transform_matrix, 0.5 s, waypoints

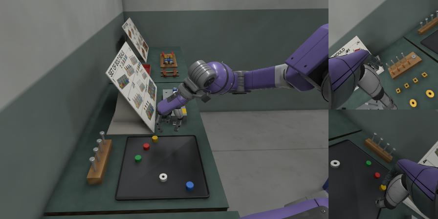R 514 -233 77, 0 0 -100, 100 7 0, 22, tips 14 21 124, 15 73 125, 7 44 74, -10 40 66. L 430 238 233, 0 0 -100, -100 0 0, 96, tips 15 12 123, 21 -106 124, 4 -106 125, -13 -107 122. Base. Camera 528 326 516, 0 -84 -54, -100 1 -1
right matrix: -0.067 0.998 0.003 0.514 0.998 0.067 -0.002 -0.233 -0.002 0.003 -1.000 0.077; gripper: 0.022; thumb: 0.014 0.021 0.124; index: 0.015 0.073 0.125; middle: 0.007 0.044 0.074; ring: -0.010 0.040 0.066
left matrix: 0.001 -1.000 0.000 0.430 -1.000 -0.001 0.001 0.238 -0.001 0.000 -1.000 0.233; gripper: 0.096; thumb: 0.015 0.012 0.123; index: 0.021 -0.106 0.124; middle: 0.004 -0.106 0.125; ring: -0.013 -0.107 0.122
base: 0.000 0.000 0.000

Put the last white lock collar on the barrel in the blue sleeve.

right matrix: -0.101 0.995 0.006 0.534 0.995 0.101 0.003 -0.093 0.002 0.006 -1.000 0.049; thumb: 0.015 0.021 0.124; middle: 0.006 0.044 0.074
left matrix: 0.001 -1.000 0.000 0.430 -1.000 -0.001 0.000 0.238 0.000 0.000 -1.000 0.233
